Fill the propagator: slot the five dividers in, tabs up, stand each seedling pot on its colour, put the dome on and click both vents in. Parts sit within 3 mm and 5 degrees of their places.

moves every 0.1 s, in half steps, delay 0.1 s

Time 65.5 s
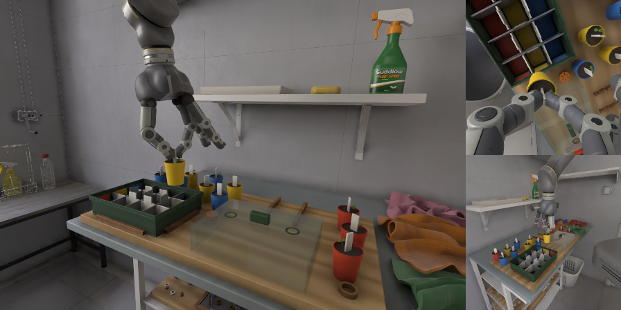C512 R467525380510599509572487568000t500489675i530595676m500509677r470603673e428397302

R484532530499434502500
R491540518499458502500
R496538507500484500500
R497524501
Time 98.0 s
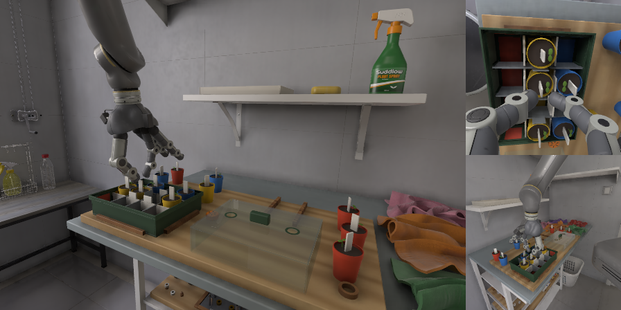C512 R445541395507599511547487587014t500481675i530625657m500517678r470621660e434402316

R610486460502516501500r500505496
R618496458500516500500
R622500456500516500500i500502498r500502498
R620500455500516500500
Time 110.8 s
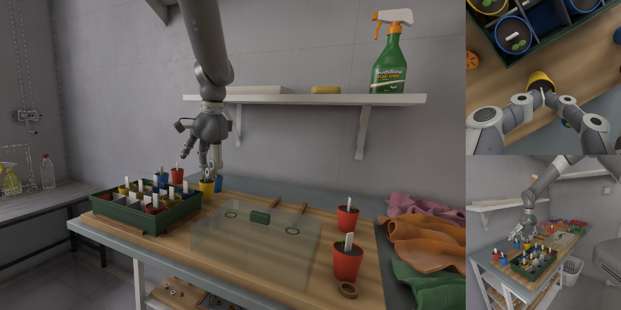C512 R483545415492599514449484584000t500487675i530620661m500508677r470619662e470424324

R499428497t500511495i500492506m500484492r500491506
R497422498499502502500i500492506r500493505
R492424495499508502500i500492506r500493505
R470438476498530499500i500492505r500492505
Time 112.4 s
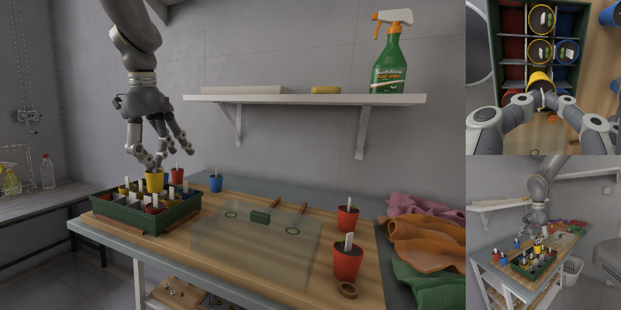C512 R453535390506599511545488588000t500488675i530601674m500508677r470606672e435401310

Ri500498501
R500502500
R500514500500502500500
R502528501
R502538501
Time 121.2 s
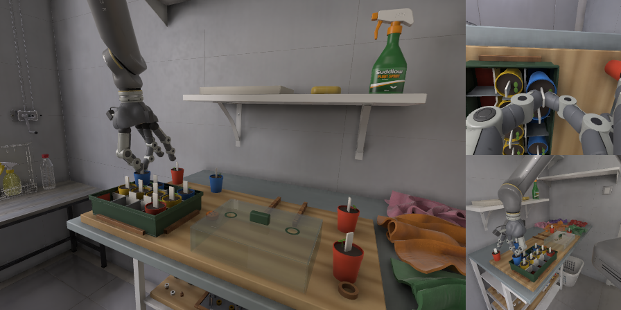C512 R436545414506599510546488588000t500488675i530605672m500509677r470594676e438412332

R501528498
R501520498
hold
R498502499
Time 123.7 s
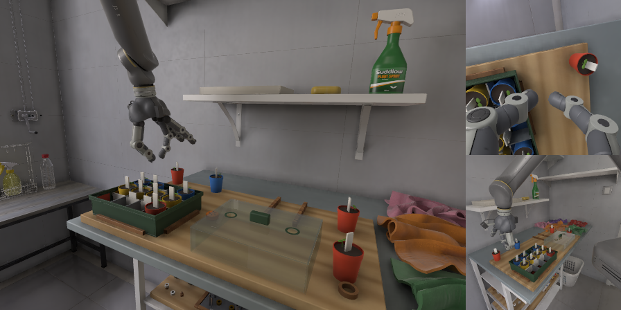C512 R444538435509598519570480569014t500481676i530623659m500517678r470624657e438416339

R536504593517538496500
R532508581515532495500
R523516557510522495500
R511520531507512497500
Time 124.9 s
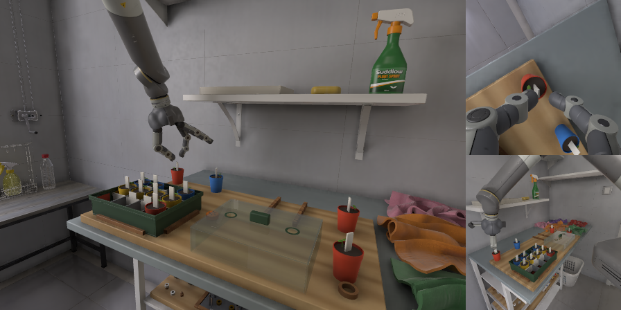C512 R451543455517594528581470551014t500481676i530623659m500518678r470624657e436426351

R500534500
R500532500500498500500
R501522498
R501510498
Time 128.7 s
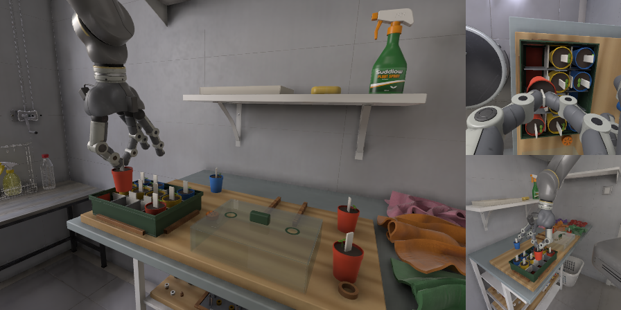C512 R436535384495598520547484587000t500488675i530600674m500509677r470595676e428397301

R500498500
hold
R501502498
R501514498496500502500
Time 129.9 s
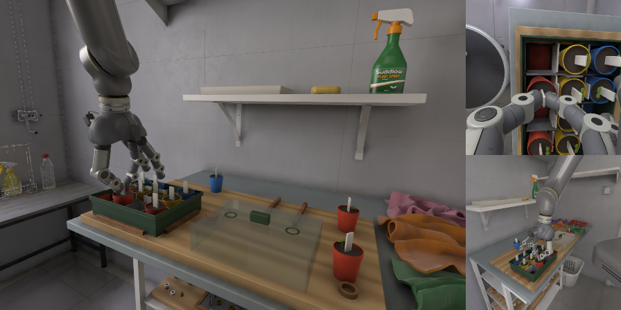C512 R436549384493598517547488587000t500488675i530600674m500509677r470595676e438402313

hold
hold
Rt500508496i500499500m500489495
R501500498t500503499m500496499
Rt500499500i500501500m500501500
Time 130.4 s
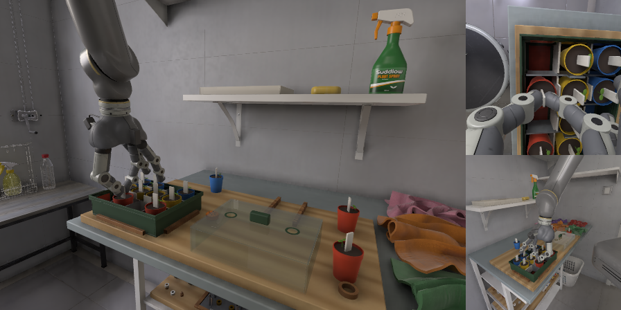C512 R436550384493598517547488587000t500488676i530599675m500510678r470595676e438402313

Rt500498500i500501500m500502500
Rt500497500m500503500
Rt500496500m500504500
Rt500495500i500512493m500505500r500515492
Ri500518488r500520489
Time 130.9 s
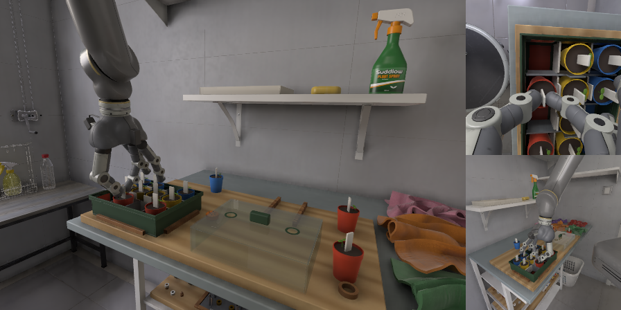C512 R436550384493598517547488587006t500484676i530601674m500514678r470595676e438402313

Rt500497500i500516489r500520488
Ri500510492r500515489
R500496500i500509493m500501500r500511491
R500476500t500499500i500508493
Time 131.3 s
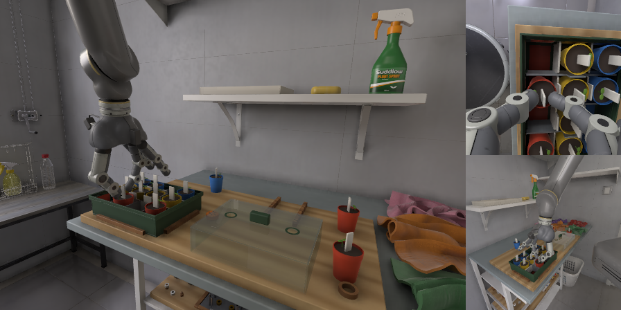C512 R436549384493598517547488587013t500481676i530617664m500517678r470618662e438402313

R507456497500498500500i500505496
R536450485498490499500i500503497r500502498
R570456471499480497500
R597476459499472497500i500502498
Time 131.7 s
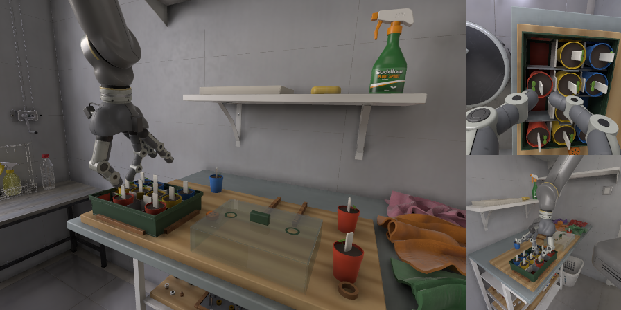C512 R441540382494598517542488590014t500480676i530622659m500517678r470624658e435399303

R610492453499468497500i500504496
R617500453499468497500
R617500453499468494500
R614500451499466494500
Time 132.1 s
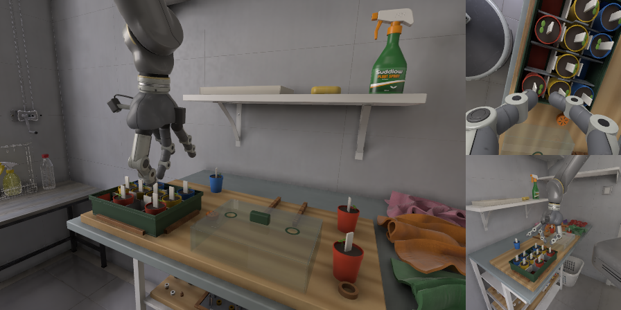C512 R466538372492599515519487597014t500480676i530622660m500517678r470624657e443400298

R614500451499466494500i500505496e557518472
R615500452500466496500e559520471
R615500452500468496500i500503497e555522473
R614500451500468496500
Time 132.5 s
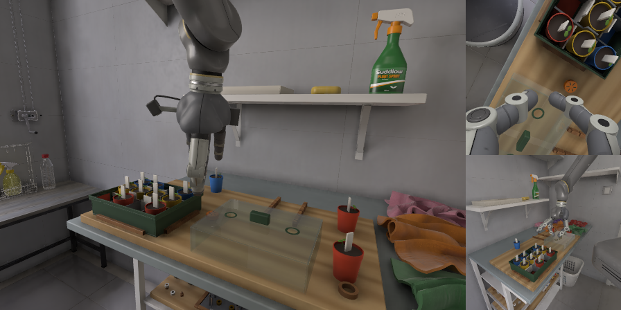C512 R492538362491599514493486599014t500480676i530625657m500517678r470624657e457405292

R614500451501466494500i500499501
R615500452501466494500
R614500454500468496500
R614502454500468496500
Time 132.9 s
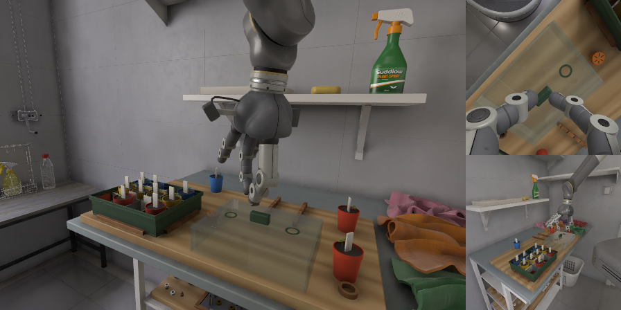C512 R517538351491599513467485593014t500480676i530625657m500517678r470624657e470412285

R614502454503468495500
R610500453503468495500
R600504457502470497500
R573516470500480496500
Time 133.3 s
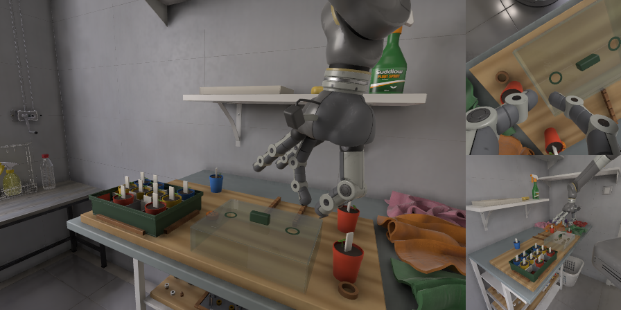C512 R542538341490599512444484582014t500480676i530624657m500517678r470624657e482423280

R541524483499490497500
R515514495499494497500
R503504499
hold
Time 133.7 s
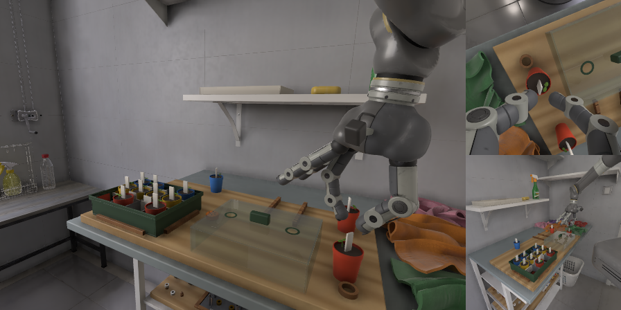C512 R551542338490599512438484577014t500480676i530624657m500517678r470624657e486427279

hold
R499500502500516500500
R499502502502530501500
R500518500502530501500
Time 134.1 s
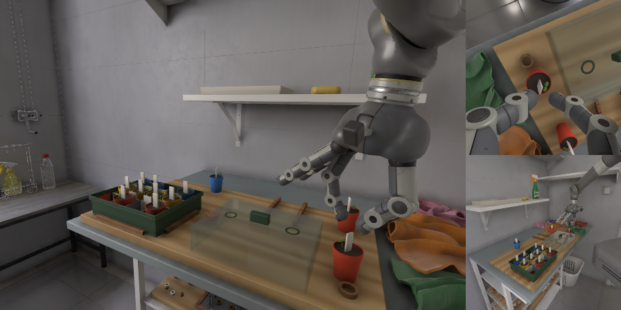C512 R551542338491599513444485582014t500480676i530624657m500517678r470624657e485426280

R498536499500526500500
R500538500500514500500
R500528500501504498500
R498516499
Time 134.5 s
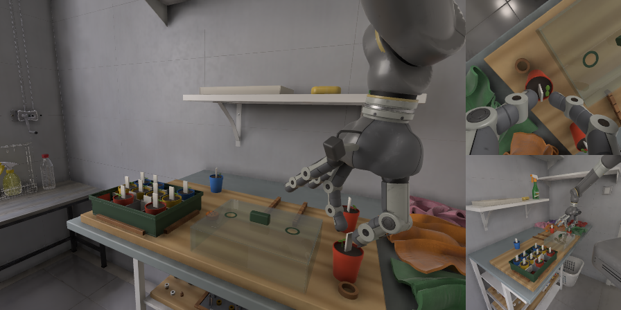C512 R551549338493599514457484589014t500480676i530624657m500517678r470624657e487428280

hold
hold
hold
R501500498t500504500m500496500
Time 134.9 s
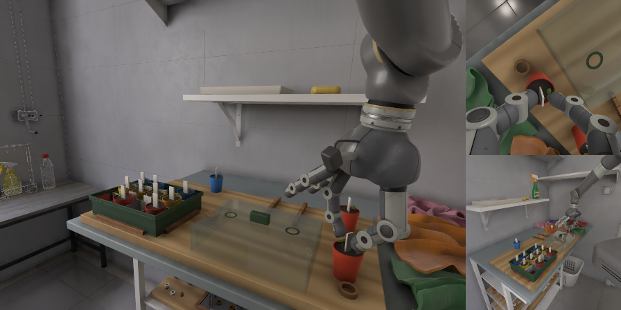C512 R550550338493599515457484589014t500480676i530624657m500517678r470624657e487428280

R500502500t500505500
R500502500m500496500
Rt500505500m500495500
Rt500505500
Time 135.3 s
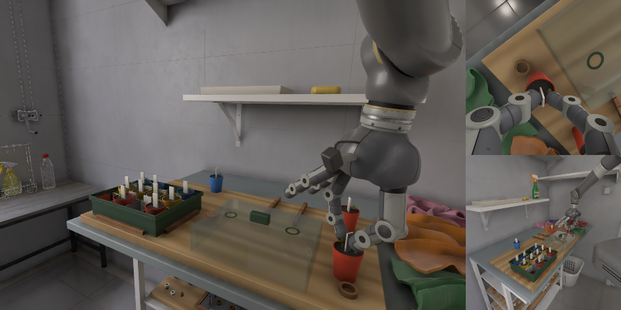C512 R551550338493599514457484589005t500485676i530624657m500513678r470624657e487428280

Rt500505500m500495500
R500496500t500501500m500499500
R500490500t500503498i500499501m500494497r500499501
R500472500t500507496i500495505m500487494r500494505
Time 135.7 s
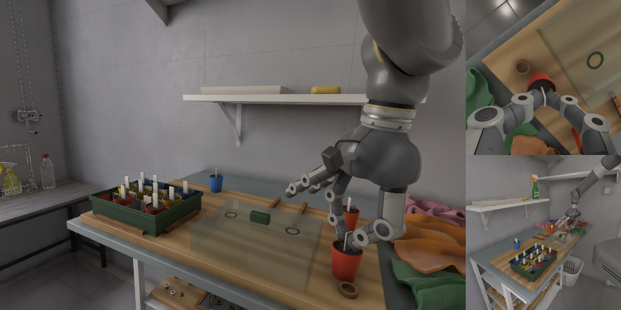C512 R551550338493599515457484589000t500487676i530624657m500511678r470624657e487428280

R500450500t500511495i500493506m500483492r500493506
R500432500i500491507r500492506
R497420501i500491507r500492506
R490416505499502502500i500494504r500492506
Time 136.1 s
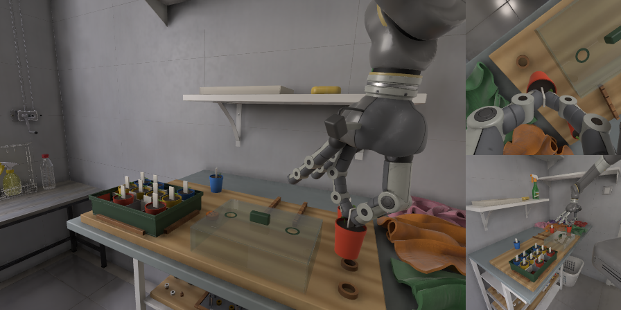C512 R550535338494599515457484589000t500488675i530612668m500509677r470615664e481422280

R474420512499508502500i500497502r500492505
R439444526500516500500r500492505
R405470539500524500500r500492505
R386488546497528501500i500502499r500492505
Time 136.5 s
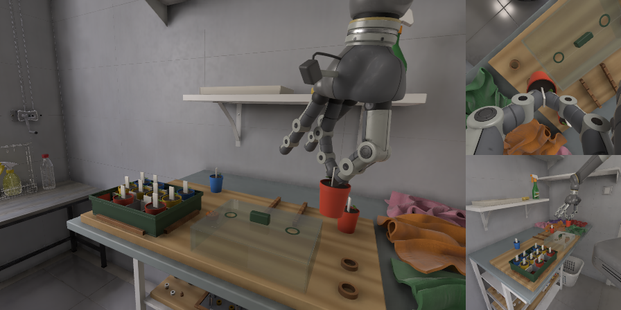C512 R537523343496599515468484593000t500488675i530606672m500509677r470606671e468411282

R383496547497530501500r500492504
R383500547499530502500r500493504
R382500549500530500500r500494503
R382500549500530500500
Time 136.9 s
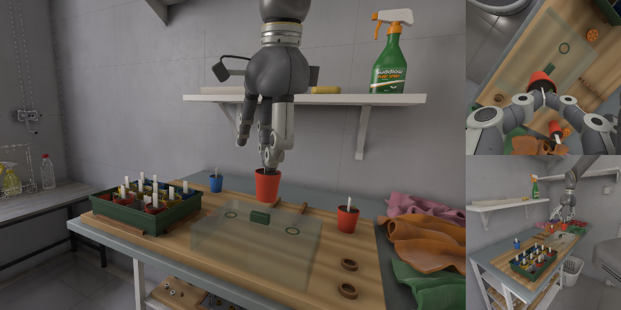C512 R511523353500599514491486599000t500488675i530608671m500509677r470597676e449401288

R382498549499530502500
R382498549499530502500
R382500549499530502500
R382500549499530502500
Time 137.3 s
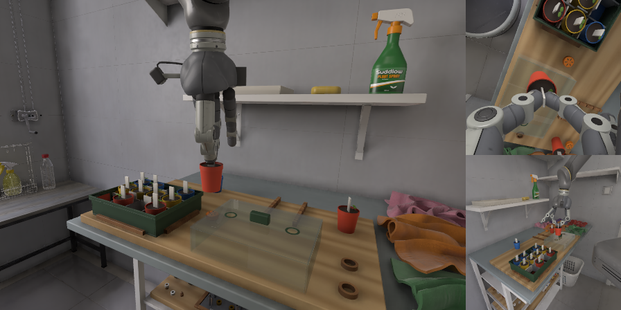C512 R484522364503599513514487598000t500488675i530608670m500509677r470595676e432396292

R385500548499530502500
R382500549501530503500
R385504548501528503500
R401524542499524502500
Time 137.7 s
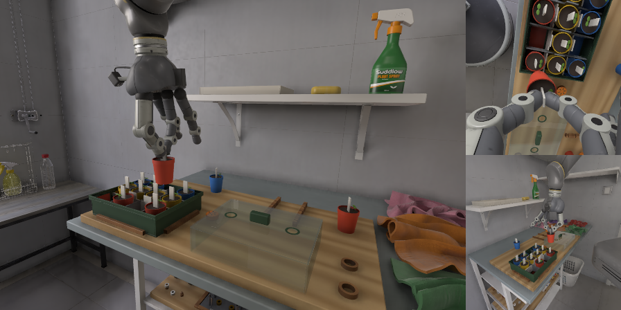C512 R458523374506599511536487592000t500488675i530608670m500509677r470595676e423395294

R424546530499520502500
R458554518501512503500
R484548507
R497528501
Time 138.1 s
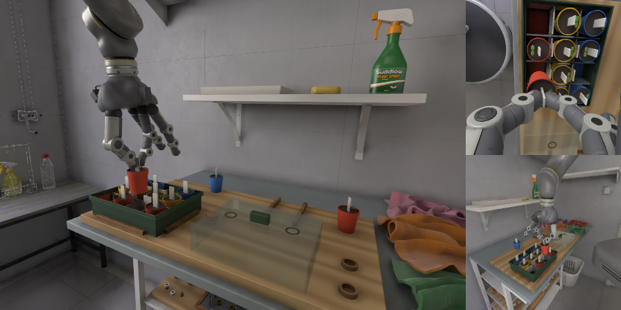C512 R447533379506599510545489588000t500488675i530608670m500509677r470595676e431397300

hold
hold
hold
hold
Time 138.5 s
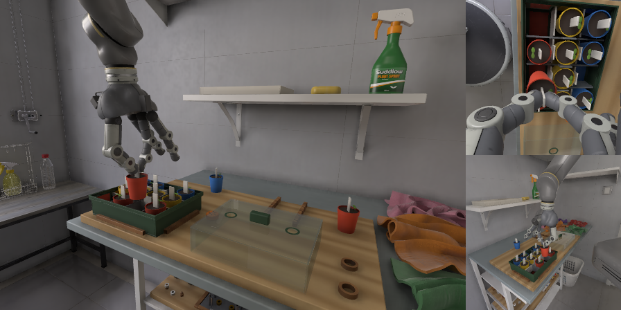C512 R447534379506599510545488589000t500488675i530608670m500509677r470595676e432398301

hold
hold
R503498499
hold
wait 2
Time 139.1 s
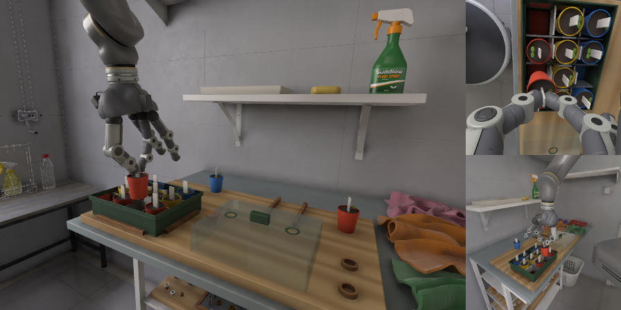C512 R447534378506599510545488589000t500488675i530608670m500509677r470595676e432398300

R498516499501502498500e516504508
R498532499501504498500e527508517
R498540499e527512524
R498542499e525514528
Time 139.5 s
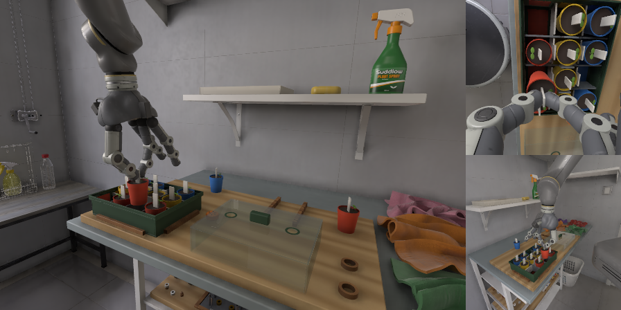C512 R447540378506599511547488588000t500488675i530608670m500509677r470595676e436399304

R498540499e523514527
R500536500e519514526
R500528500e513510520
R500520500e509508515
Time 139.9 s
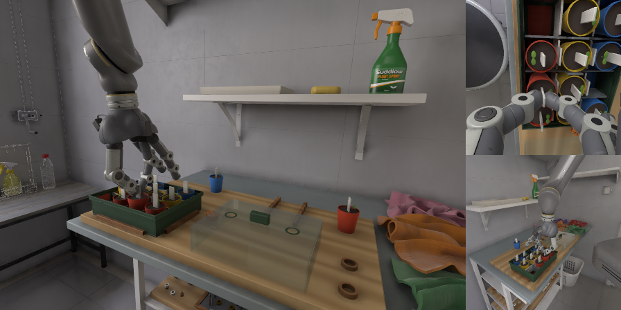C512 R447548378506599510546488588000t500488675i530608670m500509677r470595676e441402310

Re505504508
R500502500
hold
hold
Rt500508497m500488495
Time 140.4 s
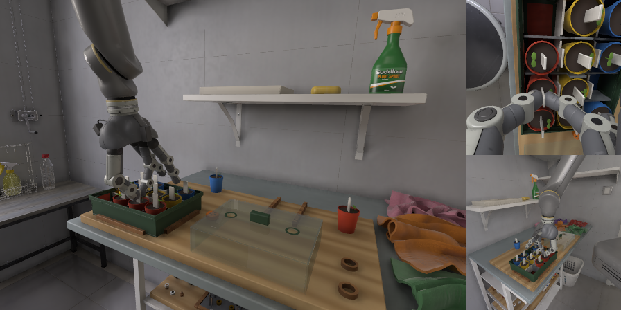C512 R447550378507599511547487588000t500488675i530608670m500509677r470595676e442403311

Rt500503499m500496499
Rt500499500m500501500
Rt500498500m500502500
Rt500497500m500503500
Rt500496500m500504500
Rt500494500i500508494m500505500r500514492
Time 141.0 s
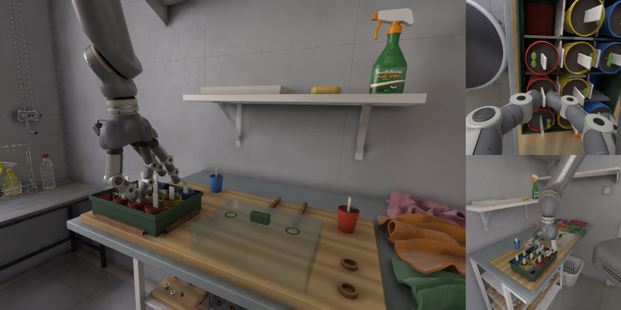C512 R447550378507599511546487588005t500485676i530608670m500513678r470595676e441403311

Ri500512491r500519489
Rt500497500i500512490r500520488
Ri500509493r500517488
R500496500i500506494m500501500r500511491
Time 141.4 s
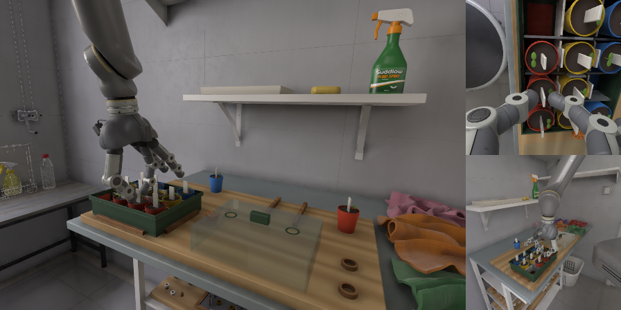C512 R447550378507599511546487588013t500481676i530620661m500517678r470617663e441403311

R501476498i500504496r500507494
R507456500500502500500
R537450497500512500500i500502499r500502498
R572456498502524501500
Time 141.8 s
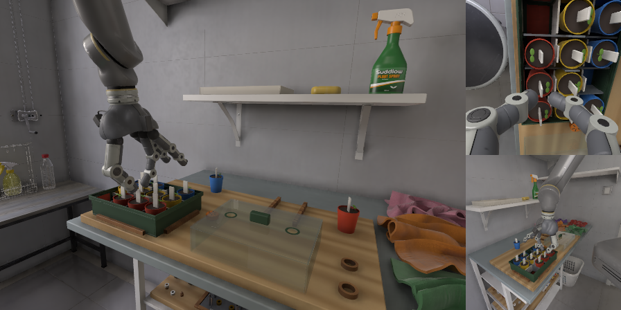C512 R451542378507599511550487586014t500481676i530624657m500517678r470624658e438400305

R603474498502532504500
R617492498502536504500
R624500498503538502500
R624500498504538500500
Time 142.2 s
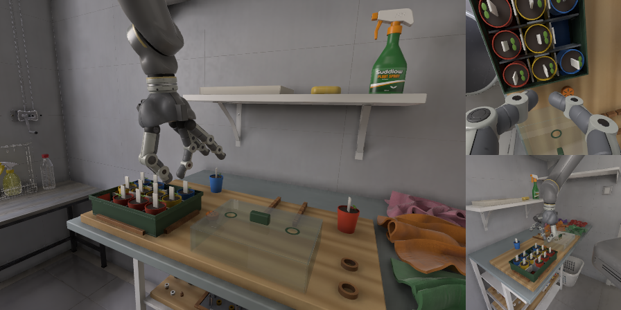C512 R475538379507599511571487569014t500481676i530625657m500517678r470624657e445402303

R624500495504538500500
R624500495504540500500e553524502
R623500497504540500500e554528503
R623500497506538499500
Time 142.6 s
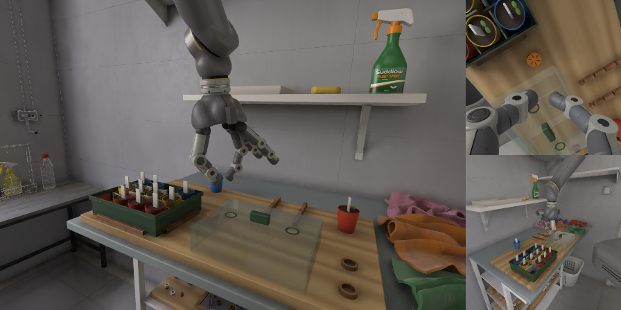C512 R503538378509599511589487544014t500481676i530625657m500517678r470624657e457407304

R623500497504538498500
R623498497504538498500
R621498498506538499500
R621500498506538499500
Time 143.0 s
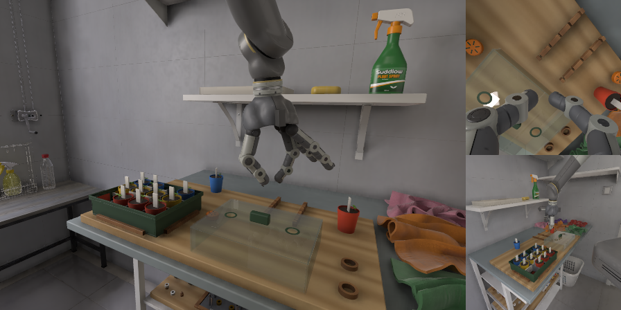C512 R531538378512599511598486516014t500481676i530625657m500517678r470624657e469415307

R624500498504538498500
R623500499505538496500
R617502498505536496500e548554518
R607504499503534495500e545556519
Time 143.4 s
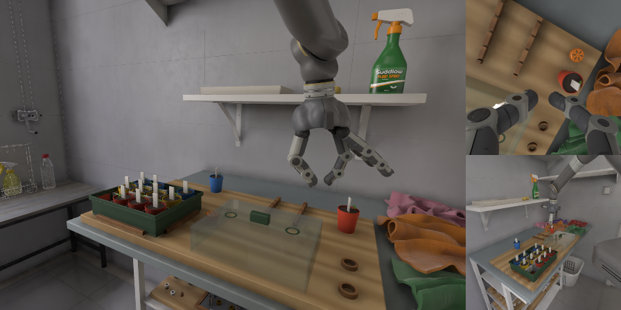C512 R558538378516598510598486486014t500481676i530625657m500517678r470624657e480427312

R577514498502524497500
R542522500502512497500
R516514501502506497500
R503504502
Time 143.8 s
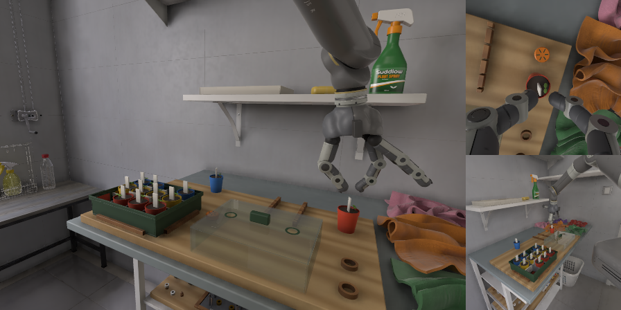C512 R570542377518598509595485473014t500481676i530625657m500517678r470624657e486435315

hold
hold
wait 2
R498500499
R498500499
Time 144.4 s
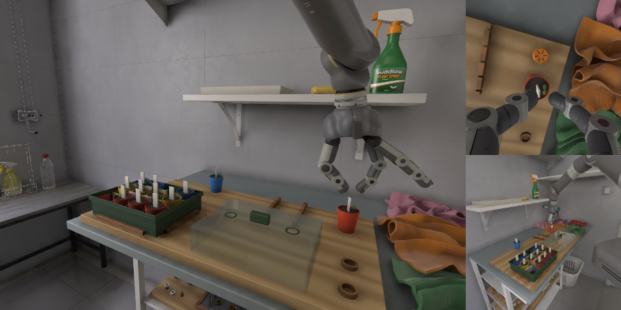C512 R569542378519598509595484473014t500481676i530625657m500517678r470624657e485435315

hold
hold
R497518501500496500500
R496538500500494500500
R498540499
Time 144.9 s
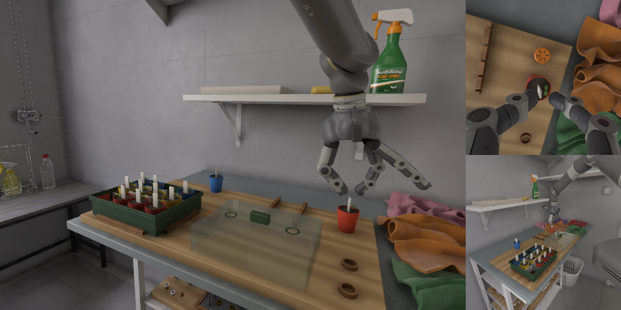C512 R569546378519598510596484476014t500481676i530625657m500517678r470624657e486436315

R500530500
R500514500
R498504499
hold
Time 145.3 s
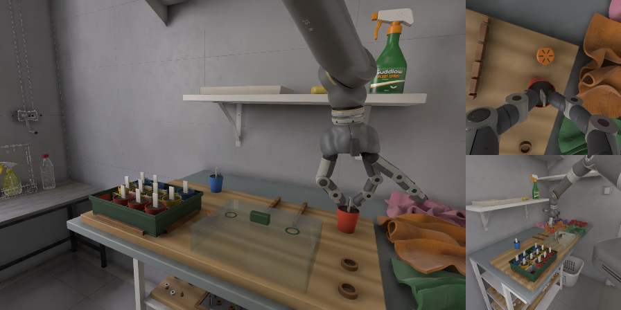C512 R569550378518598510596484476014t500481676i530625657m500517678r470624657e487437315

hold
Rt500504500m500496500
R500502500t500505500m500495500
hold
Rt500505500m500495500
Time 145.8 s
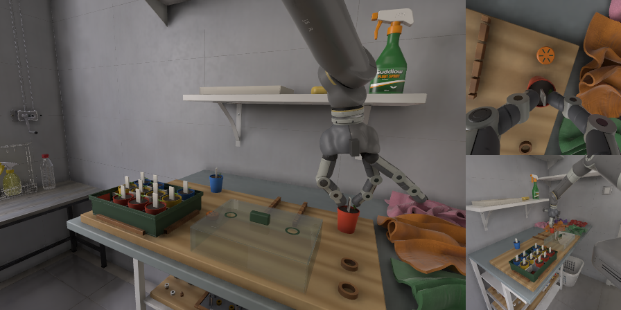C512 R569550377519598510596484476007t500484676i530625657m500514678r470624657e487438315

Rt500505500m500495500
Rt500505500m500495500
R500496500t500500499m500498499
R500490500t500504498i500499501m500492496r500498502
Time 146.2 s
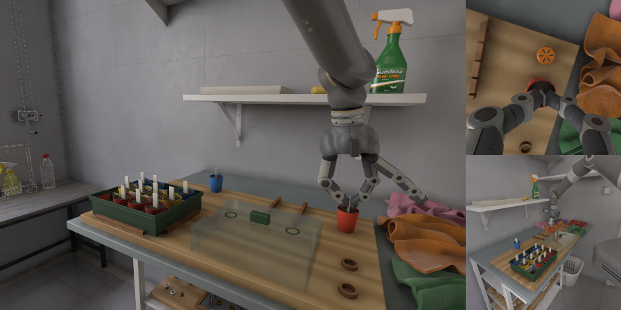C512 R569550377519598510596484476000t500488676i530625657m500511679r470624657e487437315

R500472500t500508496i500495505m500486493r500495505
R500452500t500511495i500491507m500483492r500493506
R500434500i500492507m500484493r500492506
R498424499i500492506r500492506
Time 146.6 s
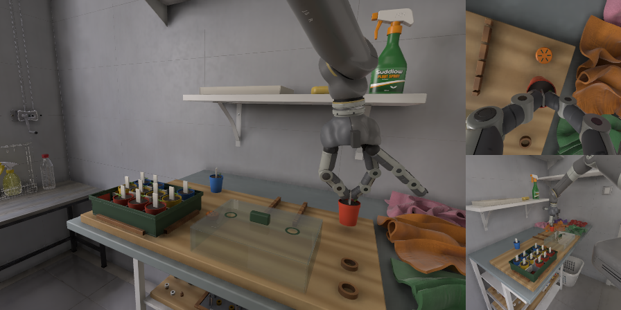C512 R569543377519598510596484476000t500488675i530618663m500509677r470619662e485433314

R493418500499498502500i500492506r500492506
R480420502499494502500i500492505r500492505
R444442507500484500500i500492505r500492505
R409464509500476500500i500493504r500492505
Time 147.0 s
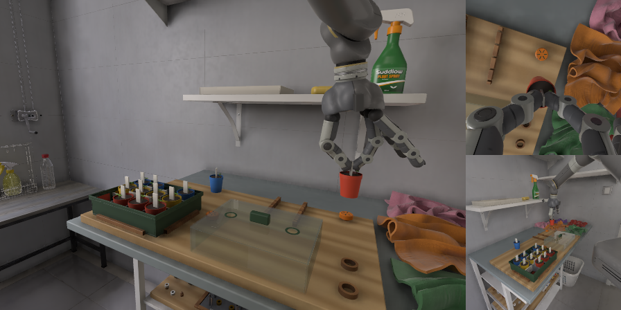C512 R565525378518598511597484479000t500488675i530609669m500509677r470609669e478424311

R388482510499470502500i500493504r500492505
R381494513499468502500i500494503r500492505e450450471
R379502512499468502500i500495503r500494503
R378502511500468504500i500496502r500497501
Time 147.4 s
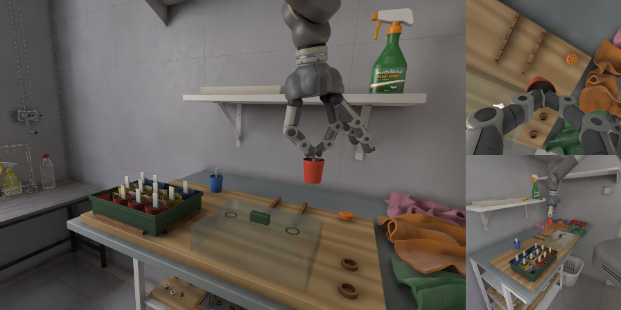C512 R540522380516598514599484502000t500488675i530601674m500509677r470600675e465412305

R377500512500468504500
R378500513499468502500r500498501
R378500513499468502500i500498501r500497501
R379500512500468504500
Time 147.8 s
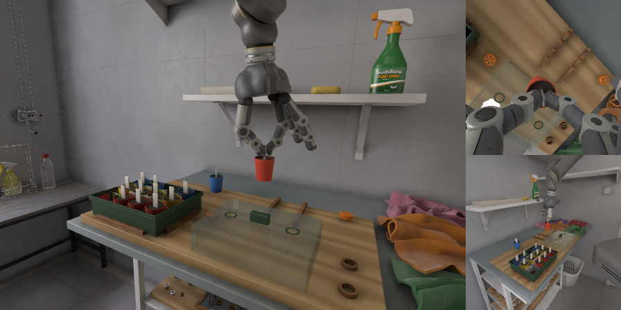C512 R513522382511598517595485527000t500488675i530597675m500509677r470597676e453404301

R381500513500468504500
R381500513499468502500
R378500513499468502500
R378500513498468503500
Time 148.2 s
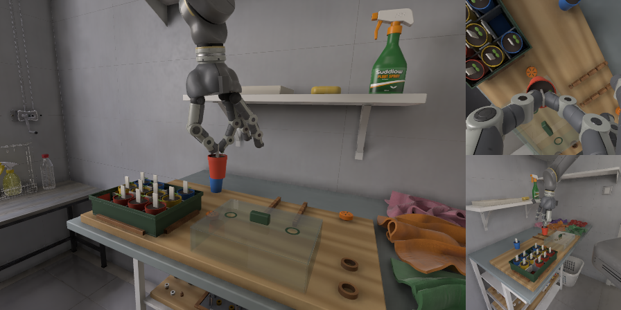C512 R485522385506598519586485550000t500488675i530596676m500509677r470594676e441400299

R381500513500468504500
R380500514501468503500
R378498513499468502500
R378498513499468502500
